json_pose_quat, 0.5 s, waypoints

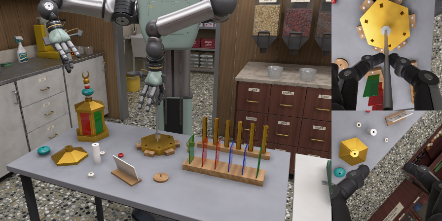R 521 -359 1245, 26 35 -90, 75 52 42, 51, tips 0 -36 145, 23 101 131, 0 33 146, -23 101 131. L 405 -35 1061, -2 0 -100, -83 56 1, 2, tips 0 11 145, 23 -84 143, 0 -9 146, -23 -84 143. Base. Camera 1613 140 1489, -93 -10 -36, -10 99 -2
{"right": {"position": [0.521, -0.359, 1.245], "rotation": [0.037, 0.438, 0.871, 0.222], "gripper": 0.051, "thumb": [0.000, -0.036, 0.145], "index": [0.023, 0.101, 0.131], "middle": [0.000, 0.033, 0.146], "ring": [-0.023, 0.101, 0.131]}, "left": {"position": [0.405, -0.035, 1.061], "rotation": [0.008, 0.471, -0.882, -0.003], "gripper": 0.002, "thumb": [0.000, 0.011, 0.145], "index": [0.023, -0.084, 0.143], "middle": [0.000, -0.009, 0.146], "ring": [-0.023, -0.084, 0.143]}, "base": [0.000, 0.000, 0.000]}

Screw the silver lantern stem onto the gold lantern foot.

{"right": {"gripper": 0.052, "thumb": [0.000, -0.035, 0.145], "index": [0.023, 0.102, 0.129], "middle": [0.000, 0.034, 0.146], "ring": [-0.023, 0.102, 0.129]}, "left": {"position": [0.405, -0.034, 1.053], "rotation": [0.006, 0.474, -0.881, 0.003], "gripper": 0.000, "thumb": [0.000, -0.004, 0.138], "index": [0.023, -0.083, 0.143], "middle": [0.000, 0.013, 0.134], "ring": [-0.023, -0.083, 0.143]}}
